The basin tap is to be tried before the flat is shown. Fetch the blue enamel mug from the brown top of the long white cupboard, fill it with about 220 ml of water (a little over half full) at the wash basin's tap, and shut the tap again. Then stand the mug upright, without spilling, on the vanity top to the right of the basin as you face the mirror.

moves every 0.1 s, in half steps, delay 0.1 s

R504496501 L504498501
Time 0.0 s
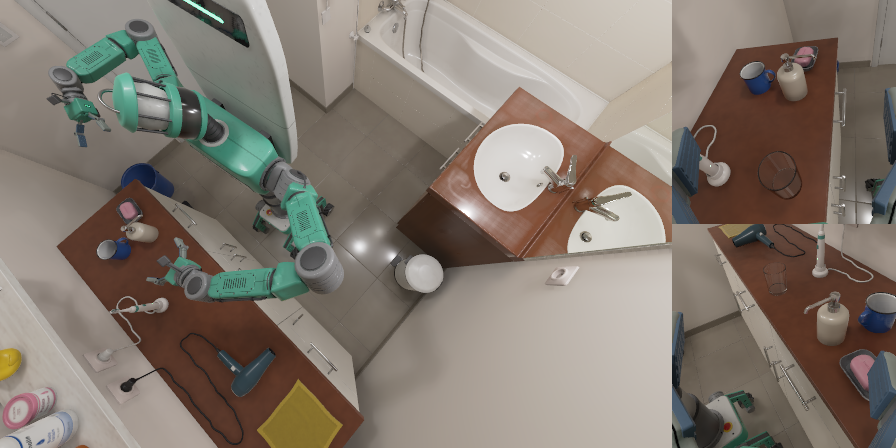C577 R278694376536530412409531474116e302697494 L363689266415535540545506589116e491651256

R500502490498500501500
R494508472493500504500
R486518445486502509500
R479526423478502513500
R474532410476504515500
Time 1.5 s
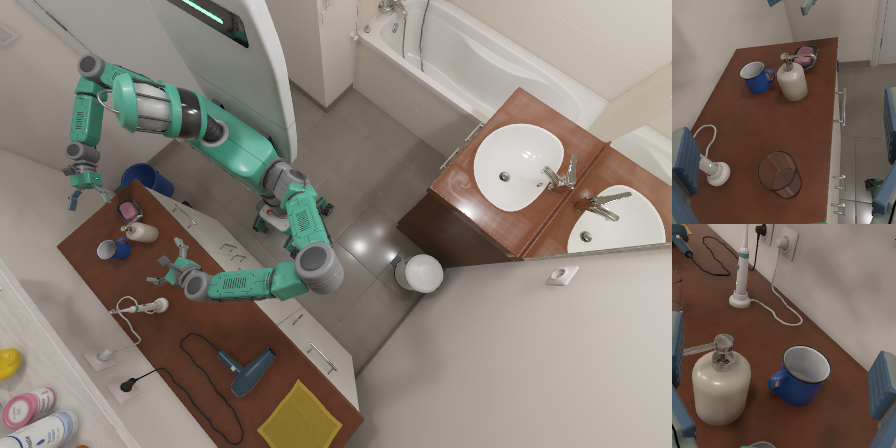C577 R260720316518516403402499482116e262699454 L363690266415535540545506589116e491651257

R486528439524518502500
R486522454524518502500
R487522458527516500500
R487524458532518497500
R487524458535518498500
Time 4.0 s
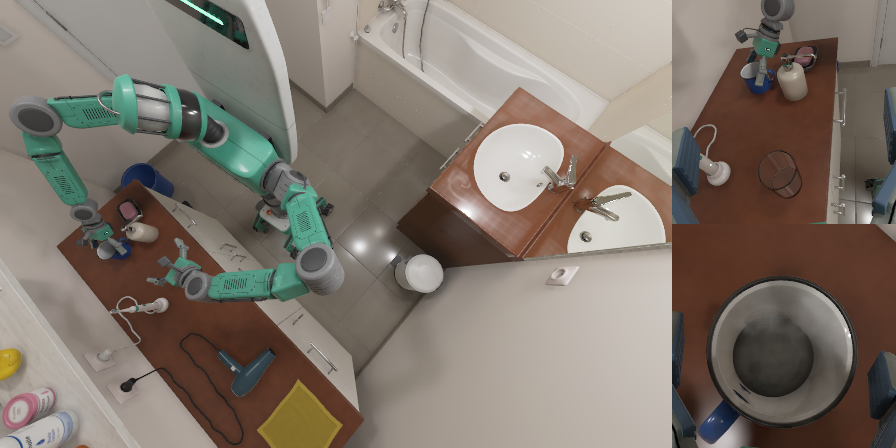C577 R250760281487576436402500520116e273657373 L363690265415535540545506589116e491650257

R500514500
hold
R501496502
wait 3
R501496502
R501494502
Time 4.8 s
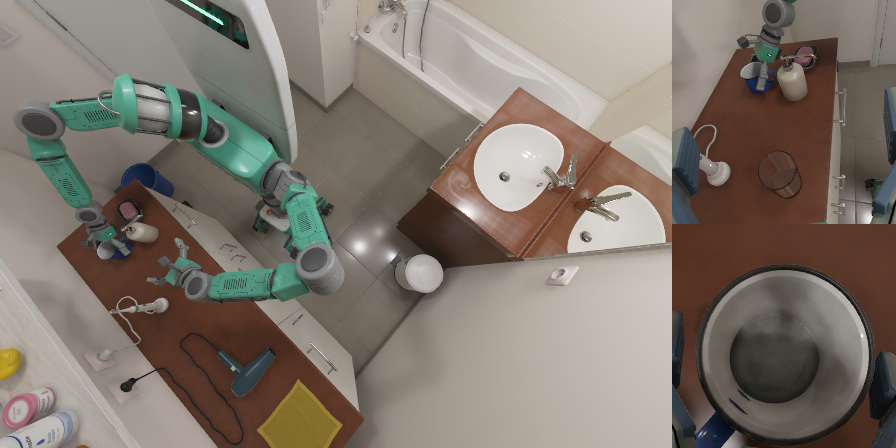C577 R249763280486576436402500520116e272660372 L363690266415535540545506589116e491650257

hold
hold
hold
R501496502500500498460
R501496502500500498460
R501496502500500500460
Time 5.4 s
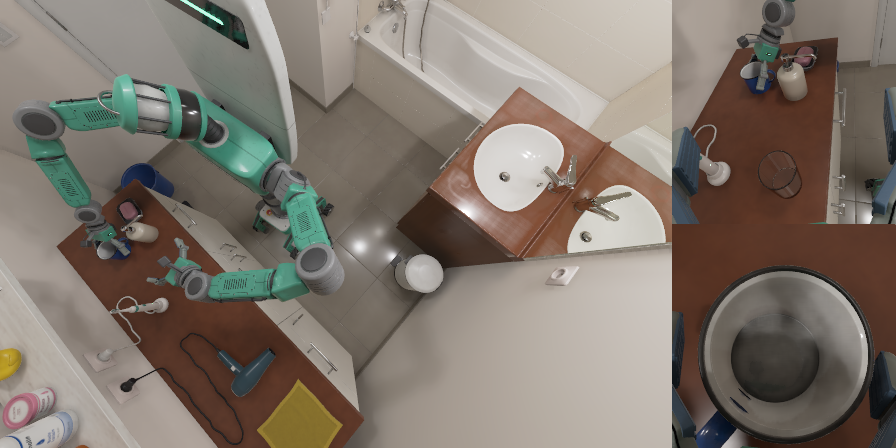C577 R250763280487576436402500520116e272660372 L363690265415535540545506589116e491650257

hold
R500498502500500500460
R500498502500500500460
R500496502500500500490
R501496504500500500490
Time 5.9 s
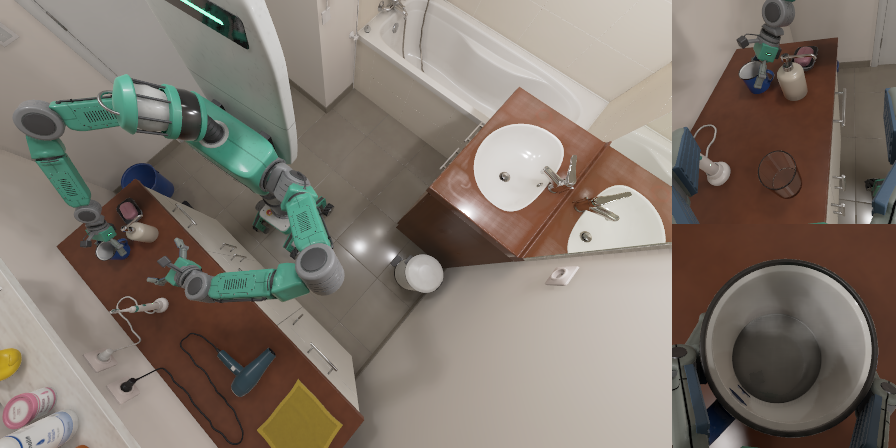C577 R250763280487576436402500520082e272660372 L363690265415535540545506589116e491650257

R501488504500500500490
R501472504500500502490
R501448502
R503424505500500500500
R502408507
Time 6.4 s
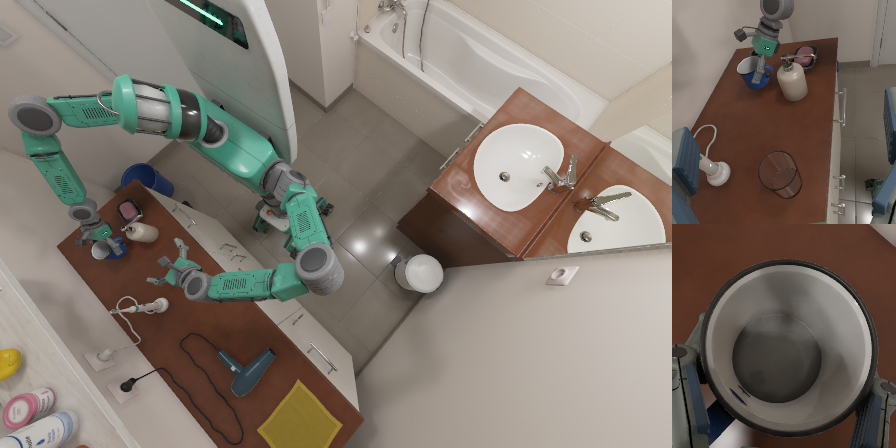C577 R249756281486576436402500520082e274656373 L363690266415535540545506589116e491650257

R502400507
R502400507
R504402507e534450521
R513406515e534450529
R531418532
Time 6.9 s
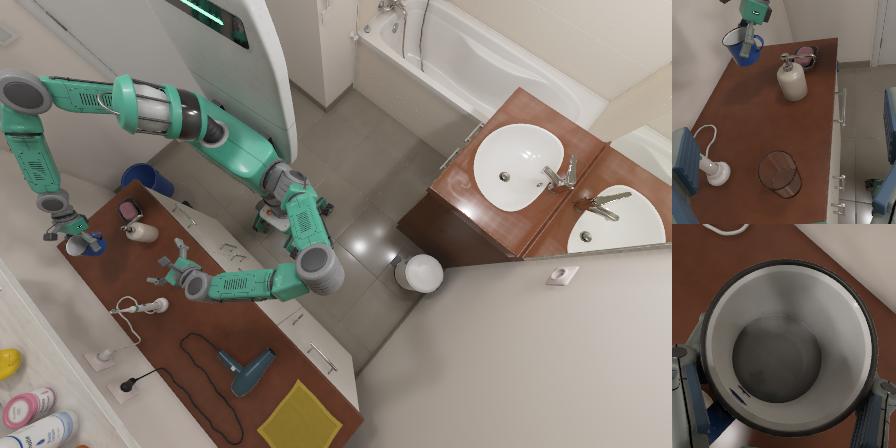C577 R250733282487576436402500520081e283639379 L363690265415535540545506589116e491650257

R552434548
R568454560
R575470565
R575478563
R565482557
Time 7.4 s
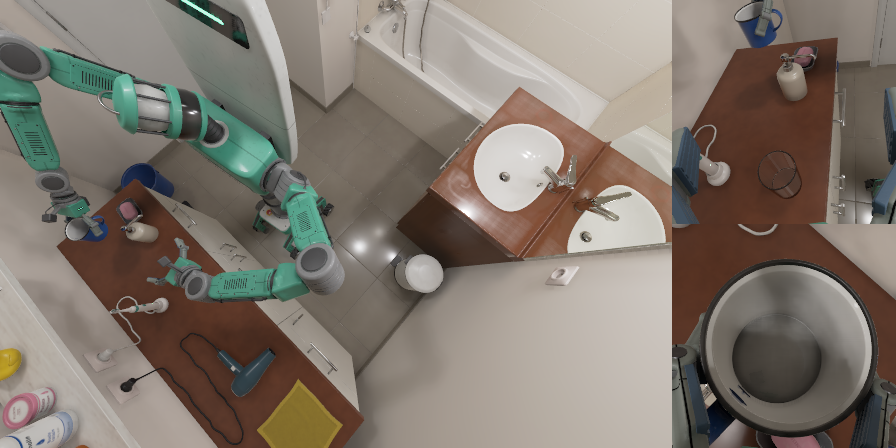C577 R266717296486575436402500521081e296624392 L363689266415535540545506589116e491650257

R547488542
R530492528
hold
hold
R500498502
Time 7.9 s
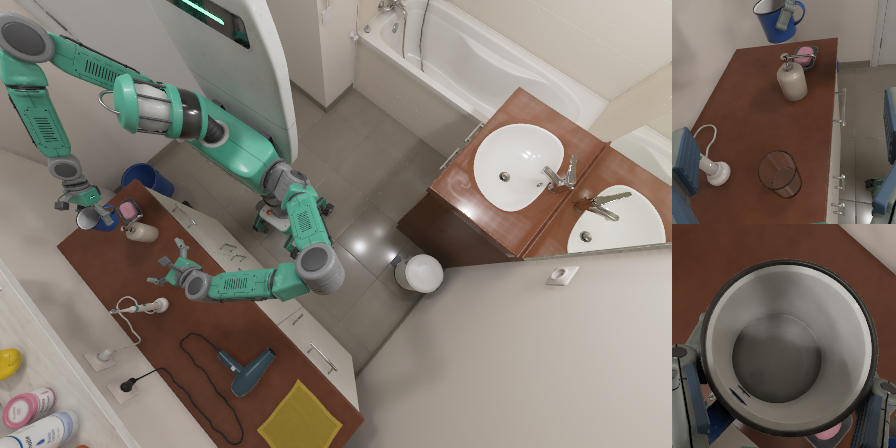C577 R275715304487576436402500520081e303618400 L363689266415535540545506589116e491650257

hold
B499501501
B496505507
B490510517
B482517527
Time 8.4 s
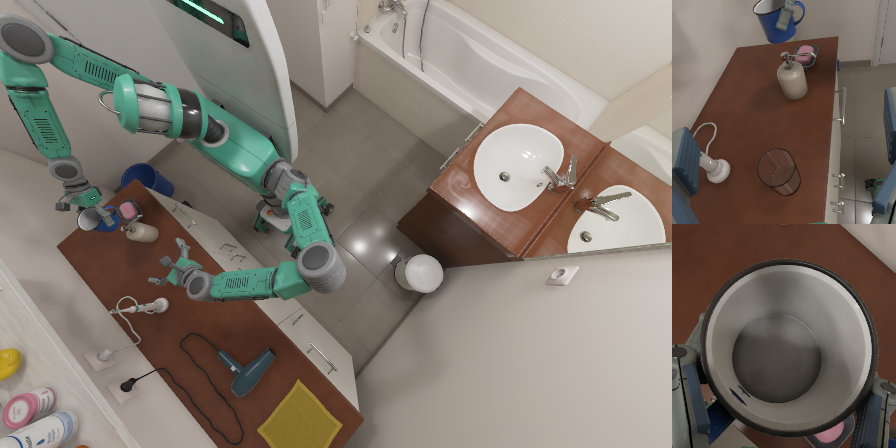C577 R277716303488576436402501519081e304618399 L365690265415535539543506590116e493650258

B476523537
B470528546
B465532554
B460536561
B455539568
